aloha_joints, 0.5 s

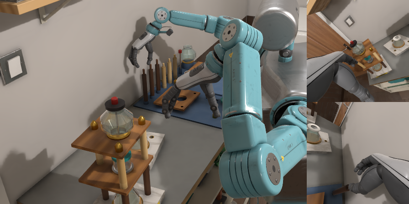R joints 101 61 -76 70 99 -69 -22, 610 -412 223, 0 0 -100, 87 49 0, 37, tips 15 21 124, 23 73 125, 7 73 125. L joints 123 64 -48 130 104 -116 68, 341 269 401, 0 0 -100, -100 0 0, 96, tips 15 12 123, 21 -106 124, 4 -106 125. Torso joints 249. Base. Camera 280 1045 878, 17 -85 -50, -98 -17 -6
[2.139, 1.117, -0.844, 2.276, 1.823, -2.018, 1.179, 1.00, 0.015, 0.012, 0.123, 0.021, -0.106, 0.124, 0.004, -0.106, 0.125, 1.758, 1.063, -1.329, 1.224, 1.725, -1.203, -0.380, 0.38, 0.015, 0.021, 0.124, 0.023, 0.073, 0.125, 0.007, 0.073, 0.125, 0.249, 0.000, 0.000, 0.000]

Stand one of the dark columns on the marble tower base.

[2.139, 1.117, -0.844, 2.276, 1.823, -2.018, 1.179, 1.00, 0.015, 0.012, 0.123, 0.021, -0.106, 0.124, 0.004, -0.106, 0.125, 1.754, 1.071, -1.375, 1.167, 1.767, -1.167, -0.449, 0.37, 0.015, 0.021, 0.124, 0.023, 0.072, 0.125, 0.007, 0.072, 0.125, 0.249, 0.000, 0.000, 0.000]
